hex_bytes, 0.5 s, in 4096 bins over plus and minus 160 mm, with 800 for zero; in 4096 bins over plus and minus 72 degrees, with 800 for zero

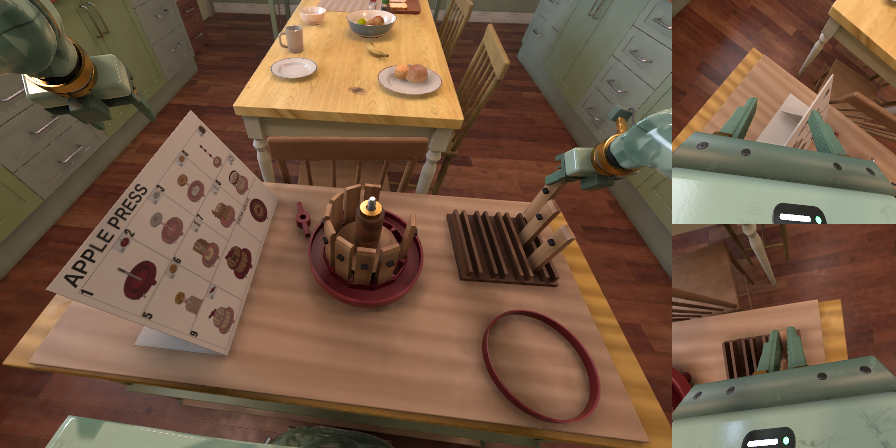R 486 424 459, 2 86 50, 100 0 -3, 10. L -366 263 442, -18 82 54, 95 -1 32, 72. Base. Head 7 52. Camera 597, 0 78 62, 100 0 0

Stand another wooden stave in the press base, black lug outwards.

A6271E33685D80275DFFF800800800800800800580800800800800800
